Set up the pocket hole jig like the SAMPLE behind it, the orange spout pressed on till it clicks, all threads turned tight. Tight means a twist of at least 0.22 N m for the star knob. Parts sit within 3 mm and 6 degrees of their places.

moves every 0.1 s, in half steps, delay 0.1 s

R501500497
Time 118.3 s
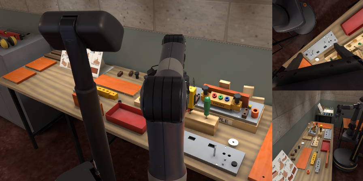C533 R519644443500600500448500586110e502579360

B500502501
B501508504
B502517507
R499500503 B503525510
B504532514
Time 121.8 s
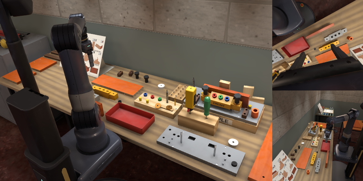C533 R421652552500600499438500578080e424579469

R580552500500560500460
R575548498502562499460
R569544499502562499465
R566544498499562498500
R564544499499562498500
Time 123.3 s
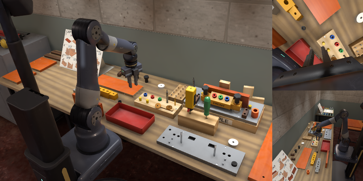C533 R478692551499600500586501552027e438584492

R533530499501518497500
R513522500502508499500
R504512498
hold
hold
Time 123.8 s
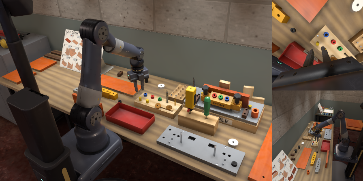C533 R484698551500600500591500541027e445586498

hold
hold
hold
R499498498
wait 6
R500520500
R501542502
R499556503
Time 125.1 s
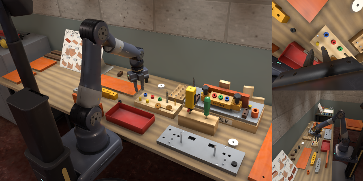C533 R484701551500600500591500541027e446588500

R499556503
R500544500
R500530500500500500497
R500520500
R501514497
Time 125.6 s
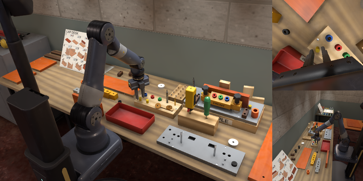C533 R484713552500600500591500541024e450592506

R501510497
R499506498
R500504500
hold
hold
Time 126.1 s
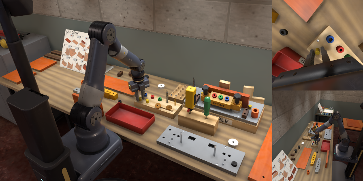C533 R484716552500600500591500541024e451592507

R499498498500500500485
hold
hold
hold
R501498497500500500494
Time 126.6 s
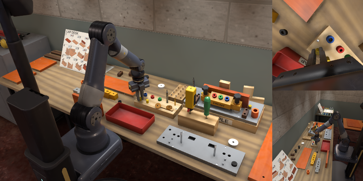C533 R484715552500600500591500541013e451592507

hold
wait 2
R500490500
R500480500
R499470498
R503462492
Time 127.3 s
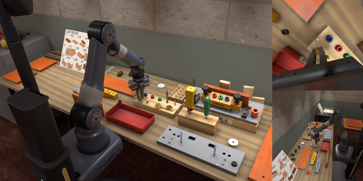C533 R484712552500600500591500541013e450591505

R524460459
R548464422
R559476399
R562488392
R565494389
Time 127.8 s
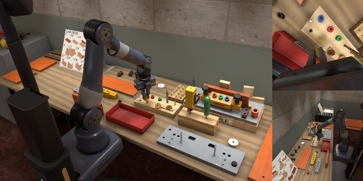C533 R496704531499600500591500541013e450586492

R566496391
R565498389
R564500392
R566502391
R566506391
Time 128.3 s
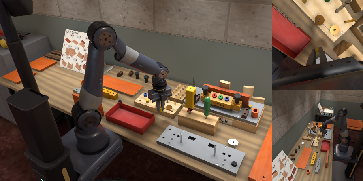C533 R513703501499600501591500541013e456586481

R564508392
R563512394
R551520414
R537526436
R520528465
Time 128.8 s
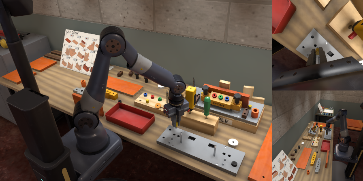C533 R526707478499600501591500541013e464589473

R506524490499500498500
R500514500
hold
hold
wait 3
R497510499
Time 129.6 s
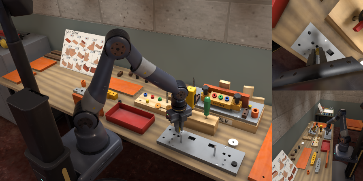C533 R528711475500600500591500541013e469591472

R496522497
R496524497
R497522499
R498518501
R500516500
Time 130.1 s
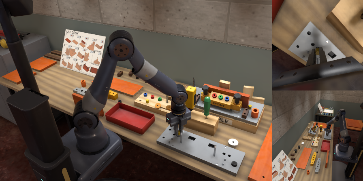C533 R528717475500600500591500541013e473594472

R500512500
R499508498
hold
hold
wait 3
R500500500500500500510
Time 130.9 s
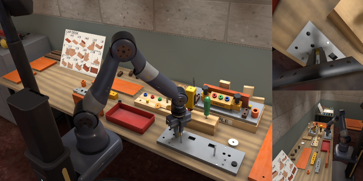C533 R528719474500600500591500541013e474594472

hold
hold
hold
R498494501
R498486501
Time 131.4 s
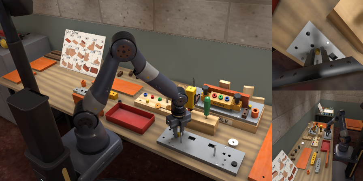C533 R528719475500600500591500541023e474594472

R498476501
R500466500
R489454519500502500504
R472440552500506500500
R455442583500508500500
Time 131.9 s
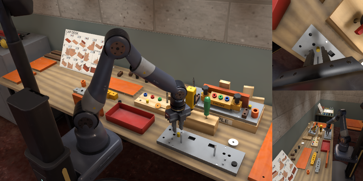C533 R525708480500600500592500539027e465589474

R447464603500510500500
R444482611500514500500
R441492615501516502500
R441496617501514502500
R440500616503514501500
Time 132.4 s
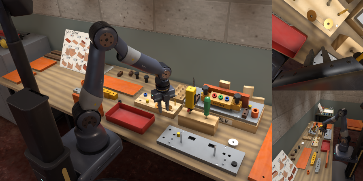C533 R510702510500600499596500528027e454586484

R440502616503514501500
R440504616500514500500
R447504608500512500500
R457506587503508501500
R470512560
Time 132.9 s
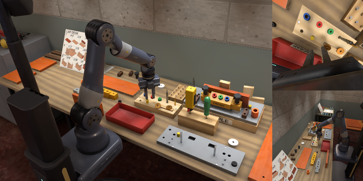C533 R496703540500600499599500517027e451588496

R485516532503502501500
R495514512
hold
hold
hold
hold
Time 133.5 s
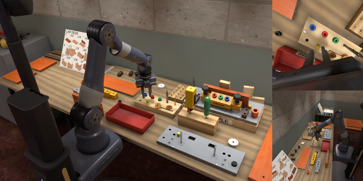C533 R494706544500600500599500516027e451589499

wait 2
R502518499
R502534499
R502534499
R500526500500500500497
R499520498
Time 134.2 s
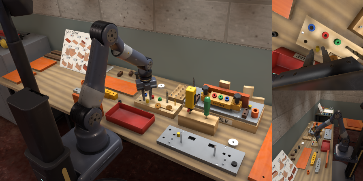C533 R494712544500600500599500516027e455591502

R499516498
R499510498
R500506500
R502502499
hold
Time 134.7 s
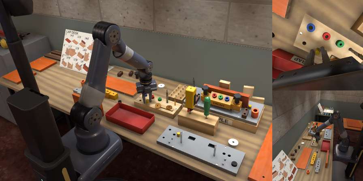C533 R494715544500600500599500516024e456593504

R499500498
R499500498500500500485
hold
R500498500
R500498500500500500494
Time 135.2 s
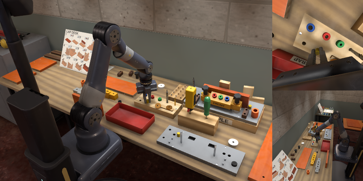C533 R494716544500600500599500516014e456593504

hold
hold
R499490498
R499480498
R499470498
R501458497
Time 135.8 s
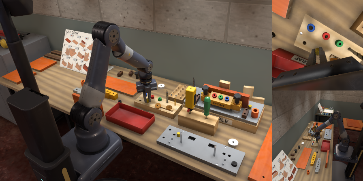C533 R494713544500600500599500516013e454591502

R503426496500502500500
R506396490
R513382482500502500500
R520384472500504500500
R531388460500504500500
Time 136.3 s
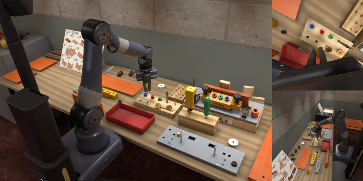C533 R496688542500600500599500514013e444584489

R541398448498504501500
R551410436498506501500
R559422426
R566438417499504498500
R572450412499506498500
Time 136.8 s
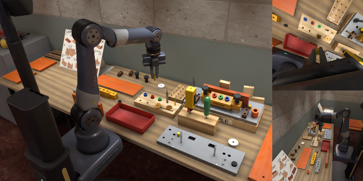C533 R509663525500600501599500510013e441582480

R574464411498506501500
R577472405498506501500
R577482405499506498500
R577490405499506498500
R579496404497506499500
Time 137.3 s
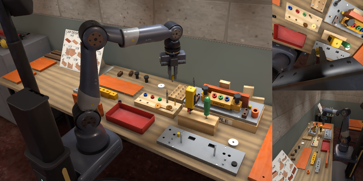C533 R530654499500600501600500504013e450584476

R579502404499506498500
R577508405500506500500
R577514405500506500500
R577524405499506498500
R575530408499506498500
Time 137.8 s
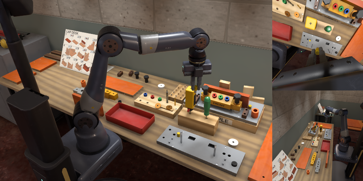C533 R551656472499600501600501498013e469591470

R572542412497504499500
R569556416497504499500
R564570423499506498500
R555582432
R546594445499504498500
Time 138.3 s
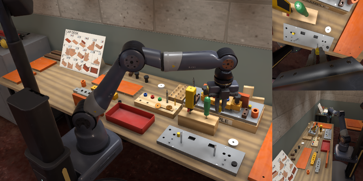C533 R569672448500600500600500493013e488606460

R537604457500504500500
R527612469500504500500
R519612479499504498500
R508598489
R502576495
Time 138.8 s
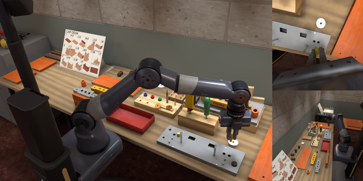C533 R577698439499600500600501490013e497618455

R499548498
R498528501
R498512501500502500500
R498502501
hold
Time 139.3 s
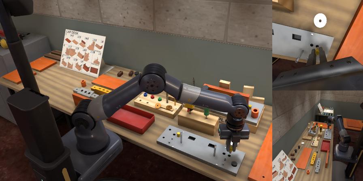C533 R578712438500600500599500489013e500623455

hold
hold
hold
R496498502
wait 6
R498508501
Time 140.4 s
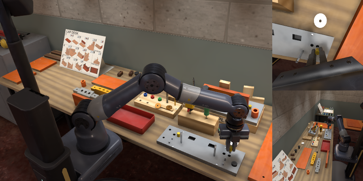C533 R578711438500600500599500489013e500622455

R498518501500498500500
R498524501
R498522501
R497520499
R497514499
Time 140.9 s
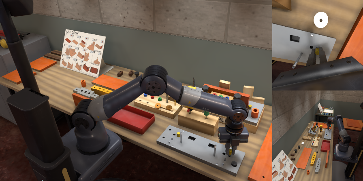C533 R577717438500600500599500490013e501625454

R498512501
R498506501
R498502501
hold
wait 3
R500498500500500500510
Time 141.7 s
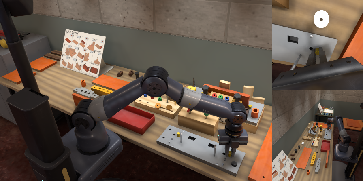C533 R577719438500600500599500490013e502625454

hold
hold
hold
R498494501
R497486499
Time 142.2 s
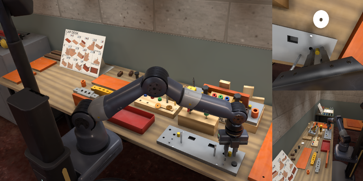C533 R578719438499600500599501490023e502626454

R497474499
R498464501
R497438504500496500515
R494400505500488500500
R490372512499482498500
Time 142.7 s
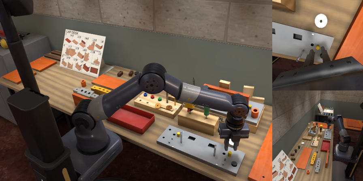C533 R577704438500600500600500494035e498619455

R483360524497476499500
R472362539498472501500
R463370555498472501500
R450388574498470501500
R439408591498466501500
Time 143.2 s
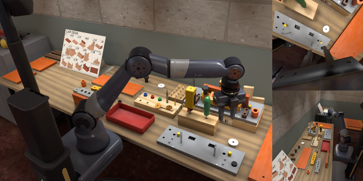C533 R569669451500600498598500520038e485603463

R429430603498464501500
R424452615497464499500
R423476617499464498500
R420490621500460500500
R422498620498458501500
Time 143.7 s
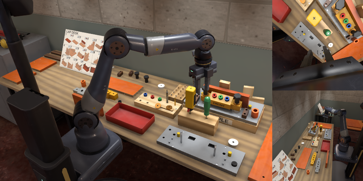C533 R550657483502600496585500553038e464589475

R420500621497458499500
R420500621499458498500
R422500620500458500500
R423500622500456500500
R421500623501454497500
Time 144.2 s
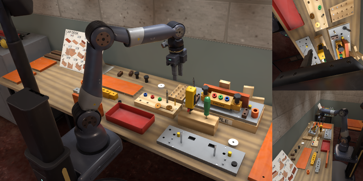C533 R529657516505600495557501582038e450584482

R421500623501454497500
R421500623499454498500
R423500622499454498500
R424500624502454499500
R424500624502454499500
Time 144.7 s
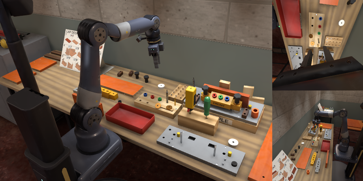C533 R507657551510600498516501599038e444584491

R422500625501456497500
R422500625501456497500
R422500625502454499500
R423500626502456499500
R422500625502458499500
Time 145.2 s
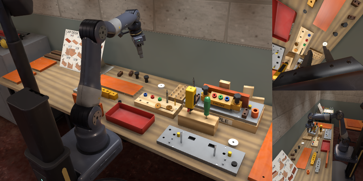C533 R486657585512599502474501596038e442590508

R422502625504458498500
R422504625504458498500
R423512622504460498500
R424526619502462499500
R429548612502464499500
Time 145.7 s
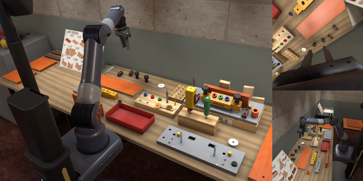C533 R465660619512599508439501579038e438606532

R434572605504466500500
R443594587504468500500
R455614570502470499500
R470626551502472499500
R480632535504474500500
